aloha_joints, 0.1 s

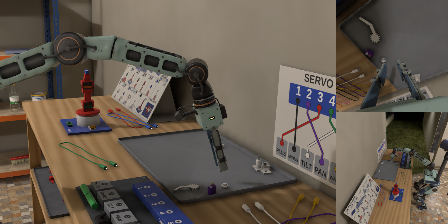R joints 22 62 -8 43 11 59 -13, 726 -303 76, 27 -8 -96, 26 97 0, 35. Torso joints 287. Base. Camera 91 -1336 540, 39 88 -25, 91 -40 1
[0.376, 1.081, -0.137, 0.754, 0.190, 1.030, -0.235, 0.26, 0.287, 0.000, 0.000, 0.000]

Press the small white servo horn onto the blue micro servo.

[0.375, 1.080, -0.138, 0.756, 0.190, 1.029, -0.234, 0.26, 0.287, 0.000, -0.020, 0.000]
